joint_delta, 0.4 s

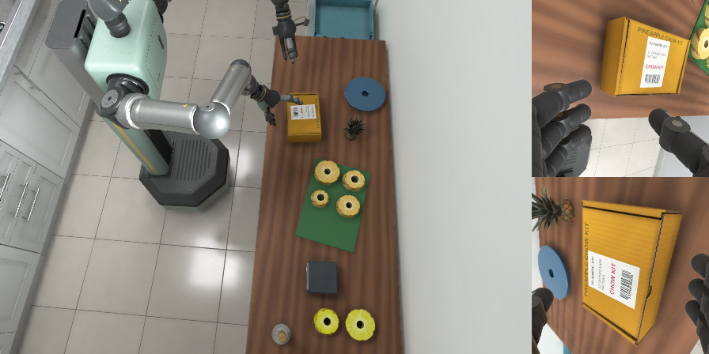R joints 112 21 -116 114 -64 -28 -13, 600 -62 144, 63 5 -78, -75 -22 -62, 120, tips 0 -70 145, 23 68 147, 0 68 146, -23 67 146. L joints 102 52 -97 99 -57 17 -116, 616 164 199, 24 -52 -82, 11 -82 56, 51, tips 0 34 145, 23 -33 147, 0 -34 147, -23 -34 147. Torso joints 678. Base. Camera 574 -806 1333, -3 36 -93, 100 5 -1

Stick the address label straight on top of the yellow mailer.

R590627505591487585323500t500500500m500501500r500500500 L500500500499500500499499t500500501i500499500m500500500r500500500 B500500500
